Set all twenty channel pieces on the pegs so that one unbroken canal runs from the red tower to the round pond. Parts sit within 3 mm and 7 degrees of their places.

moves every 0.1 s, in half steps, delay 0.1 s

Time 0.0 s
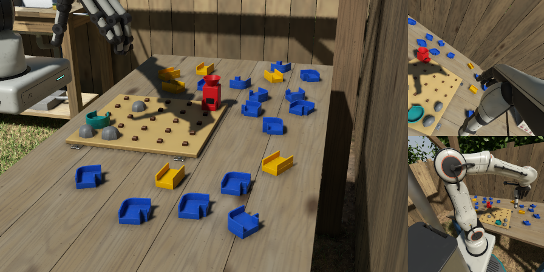C525 R435575521500600500596500472136t521485675i530648677m506649678r482650673l460647646e346483607

hold
Ri499500500m500498500
Ri497500500m500473498r500485502l500497502
Ri494500500m501437479r501441491l502469509
Ri493500499m502425446r502418458l509424494
Rm503449441r503434425l510416453
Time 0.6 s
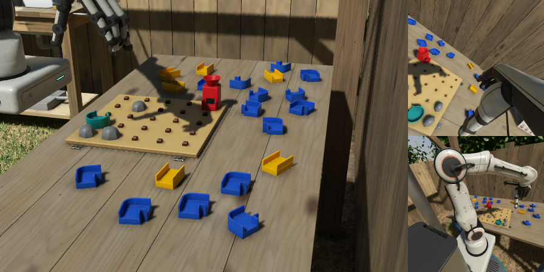C525 R435575521500600501596501472125t521485675i526649677m506613672r482622673l461636651e346483607

Rm502481460r502473443l505453435
Rm501496486r501495474l502490452
R500500500m500499491r501500496l500501485
Ri500501500r501500493l501500494
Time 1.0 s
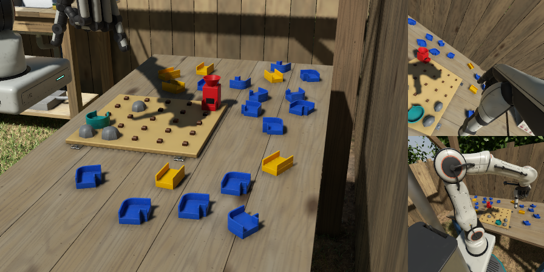C525 R435575521500600500596500472097t521484675i522643678m509562612r485557601l469555591e346483607

R504496490t500506501i500496500r500501494
R511490477504502498500t500511501i500490500
R523486449508502498500t500513501i500488500
R538488420510504497500t500513500i500489500
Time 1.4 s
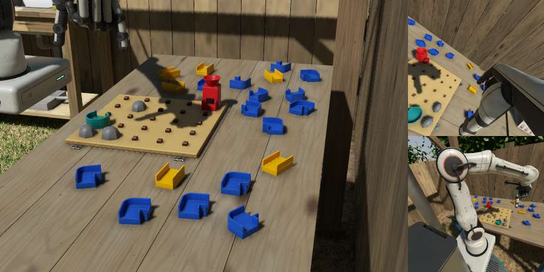C525 R436574519500600502596500472087t522491676i522637678m509562606r486557594l470555585e347483605

R547494402512504497500t500513500i500488500
R549498398512504495500t500512500i500489500
R549498394510506495500t500512500i500489500
R549502396510506495500t500511500i500489500
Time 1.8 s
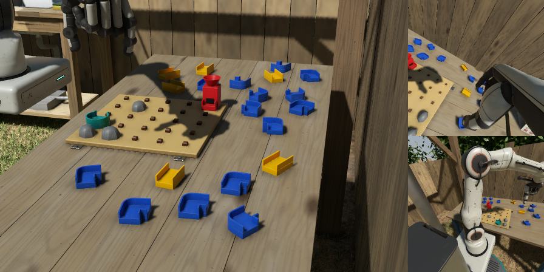C525 R446572499502599511595501469062t522508677i522621678m509562606r486557594l470555585e360485584

R549506396510506493500t500510500i500488500
R547512400510506493500t500510500i500488500
R538512420508504492500t500510500i500495500
R525514447504502494500t500498500
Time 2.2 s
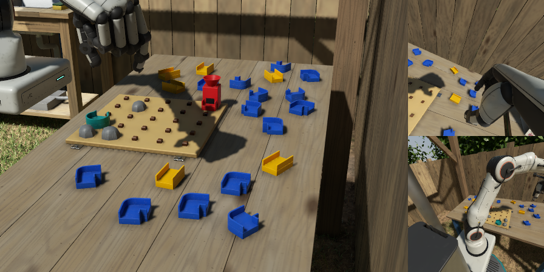C525 R458574475506597522594502466038t522524677i522605678m509561606r486557594l470555585e374498556

R511508475500502496500t500505499i500491498m500500498r500500498l500500498
R504502492t499502500i499497500m500501500r500500499l500500499
R500496502t499505500i499500500l500500501
Rt500504500i500498500m500500501l500500501
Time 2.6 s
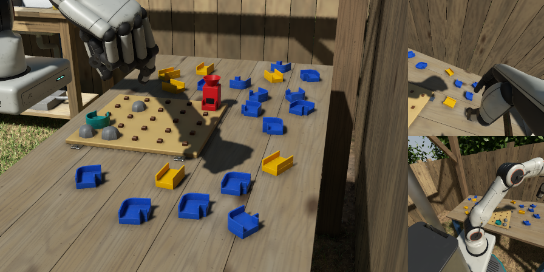C525 R461576469508597524594501465032t521527676i522600677m509561604r486557593l470555584e375501552

Rt501513498i501487498m500500496r500501497l501501497
Rt500502500i500498500m501500500r500500501l501500500
Rt500497501i499506501m500500502r500500501
R498494504i499508501
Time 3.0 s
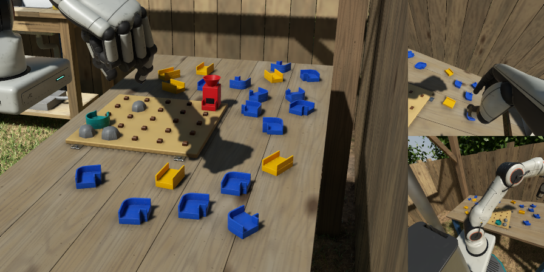C525 R461576469509597523594500465021t522536676i522594677m509562603r486557592l470556583e375501553

hold
R498496504
hold
hold
B501501500
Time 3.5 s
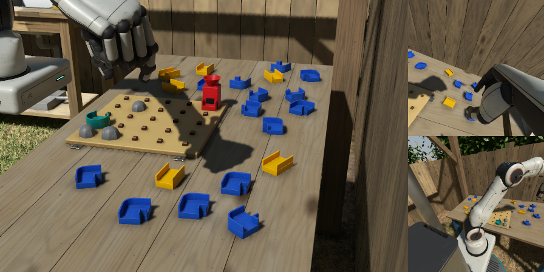C525 R461576469509597523594500465030t521531677i521602678m509562606r486557594l470555584e375501553

B504510500
B511524500
B517536500
B519542500
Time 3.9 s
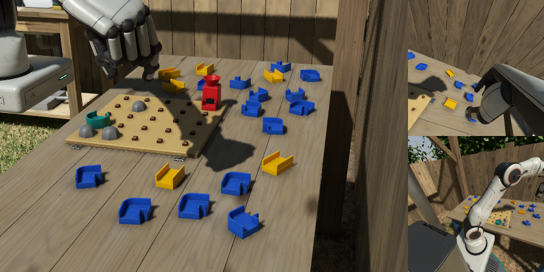C525 R463576473509597523594500465030t521530677i521602678m509562606r486557594l470555584e378501557

B518540500
B514531500
B508517500
hold
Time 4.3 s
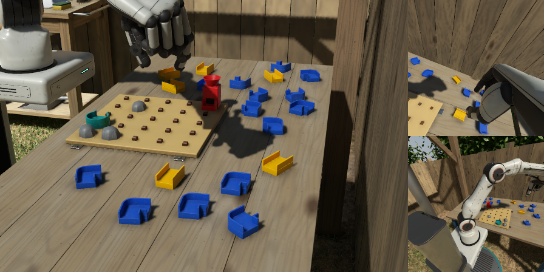C525 R477576489508597522594500465030t521530677i521602678m509562606r486557594l470555584e391501572

hold
hold
hold
hold
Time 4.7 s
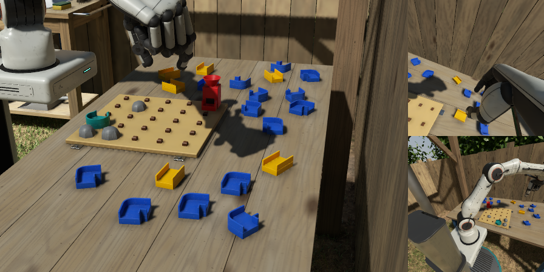C525 R477576488509597523594500465030t521530677i521602678m509562606r486557594l470555584e391501572

hold
hold
R498498502
R498508502e500510500
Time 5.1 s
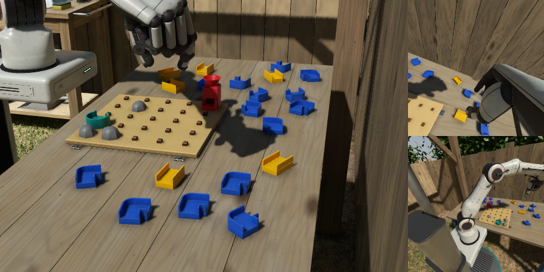C525 R477576488509597523594500465030t521530677i521602678m509562606r486557594l470555584e391501572

R498522502e500524500
R498536504e500536500
R500546504e500542500
R500548502e500544498
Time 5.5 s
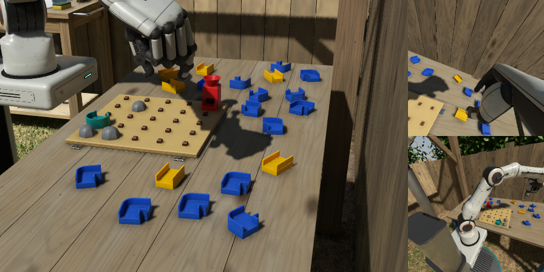C525 R477584489508597523594500465030t521530677i521602678m509562606r486557594l470555584e391508572

R498544502e500542498
R498538502e500540500
R498536502e500540500
R500536502e500540500
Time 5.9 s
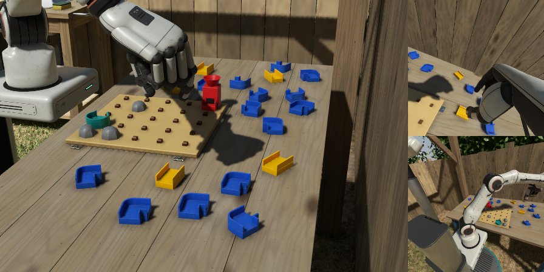C525 R477593488509597523594500465030t521530677i521602678m509562606r486557594l470555584e391515572

R500536502e500540500
R498534502e500540500
R498528502e500540502
R498514502e500528502
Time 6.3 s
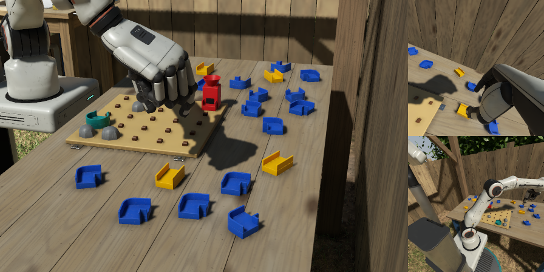C525 R477601488508597523594500465030t521530677i521602678m509562606r486557594l470555584e391524572

hold
hold
hold
hold
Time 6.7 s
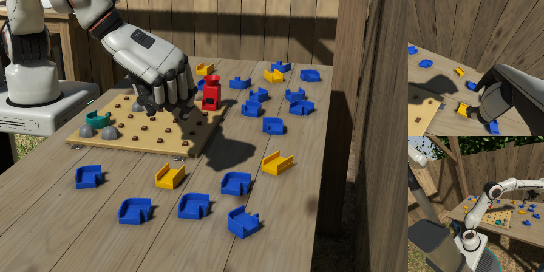C525 R477602488509597523594500465030t521530677i521602678m509562606r486557594l470555584e391527572

R500502502
R498520502
R498542502
R498576500
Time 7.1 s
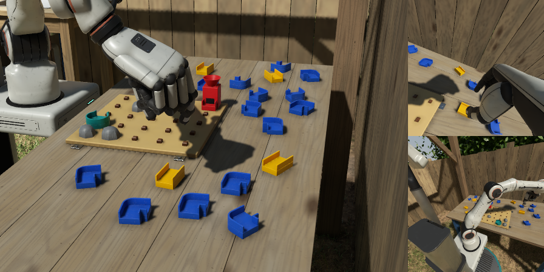C525 R477607488508597523594500465030t521530677i521602678m509562606r486557594l470555584e392528571

R500598500
R500588500
R500556500
R498526502
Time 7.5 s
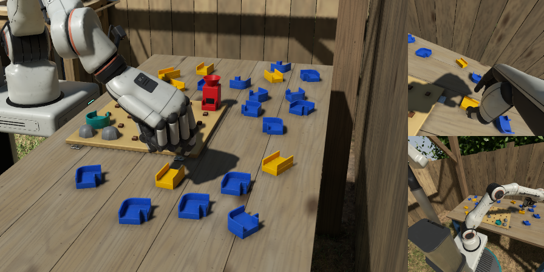C525 R477624488508597523594500465030t521530677i521602678m509562606r486557594l470555584e393531568

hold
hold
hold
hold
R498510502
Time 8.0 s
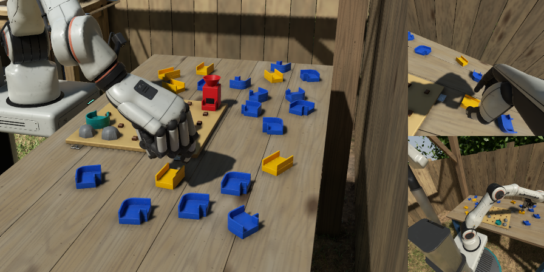C525 R477626488509597523594500465030t521530677i521602678m509562606r486557594l470555584e393531567

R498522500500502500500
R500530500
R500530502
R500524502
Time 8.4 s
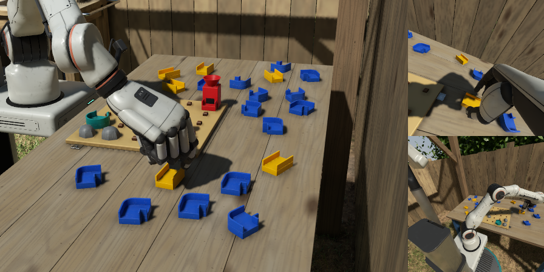C525 R477631488509597523593500464030t521530677i521602678m509562606r486557594l470555584e394533566

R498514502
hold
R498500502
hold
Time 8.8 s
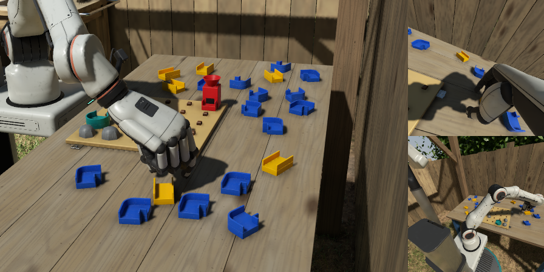C525 R477634488509597523593500464030t521530677i521602678m509562606r486557594l470555584e395533565

hold
R500480502
R498462498498496500500
R497444484488478503500
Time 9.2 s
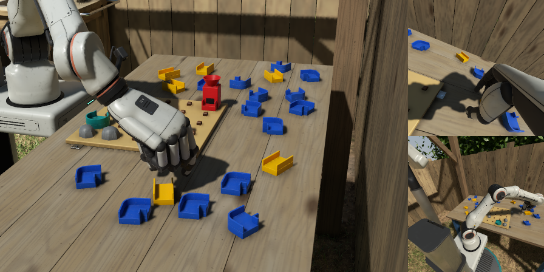C525 R477631487508597522594500465030t521530677i521602678m509562606r486557594l470555584e394533566

R496440464476458507500
R493458446470448506500
R489486437472448503500
R492512454482464501500
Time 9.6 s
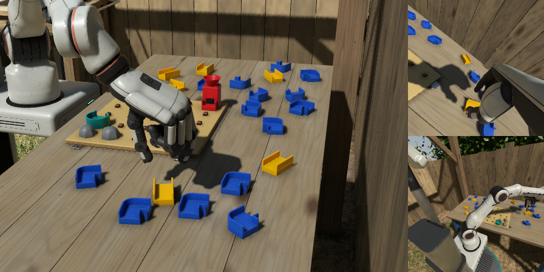C525 R475622477500600506600500495030t521530677i521602678m509562606r486557594l470555584e396536562

R497526482492484500500
R498518498
hold
hold
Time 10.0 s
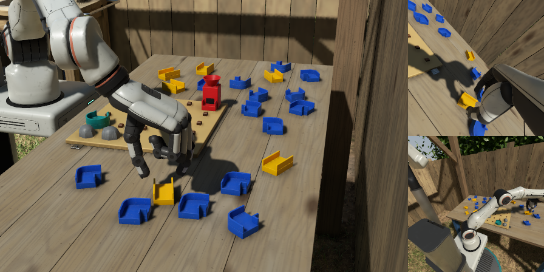C525 R475626472500600500600500507030t521530677i521602678m509562606r486557594l470555584e397543556

hold
hold
R498510502
R496522502500502500500
R496528502
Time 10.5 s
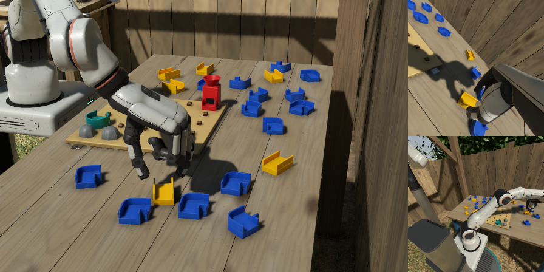C525 R475628472500600500600500507030t521530677i521602678m509562606r486557594l470555584e397543556

R498526502
R500522502
R500514502
hold
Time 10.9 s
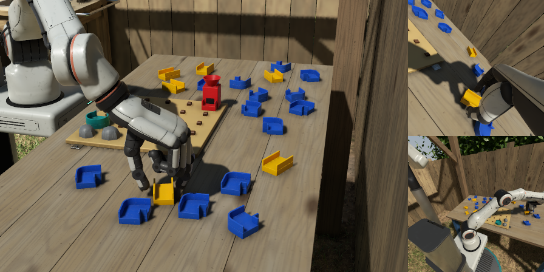C525 R475634472500600500600500506030t521530677i521602678m509562606r486557594l470555584e398545555

R498498504
hold
hold
Rt500505500i500497500
R500498502t500508500i500495500
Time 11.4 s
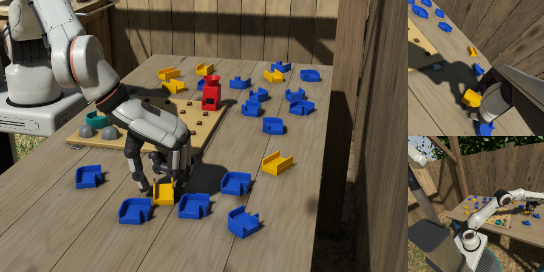C525 R474634472500600500600500506030t521531677i521602678m509562606r486557594l470555584e398545555

R500500502i500495500
Rt500505500i500495500
R498500502t500505500i500495500
R498498502t500502499i500498499
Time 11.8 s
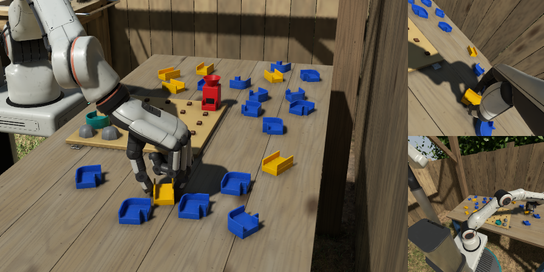C525 R475635472500600500600500506019t522539677i522597679m509562606r486557594l470555584e398545555

R498482502t500506498i500493498m500500497r500500498l500500498
R498460504500504500500t501510497i501489497m500499495r500500496l500500496
R497430514500522500500t501512497i501488497r500500496l501501496
R497416526500542500500m500500495r500500496l501501496
